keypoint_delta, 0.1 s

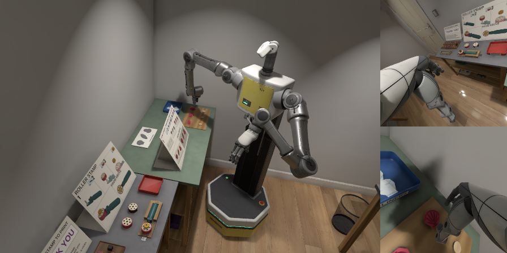R 127 1218 2099, 2 100 0, -8 0 100, 34, tips 14 16 125, 16 85 126, 7 47 80, -11 43 71. L 323 878 1030, 0 100 0, 72 0 69, 104, tips 9 10 133, 25 -112 135, 6 -113 135, -11 -113 131. Base. Camera 1273, 4 57 82, 100 -8 0

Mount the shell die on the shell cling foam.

R504507499503501497501499506t500500501i500499500m500500500r500500500 L500500500499500499499499499
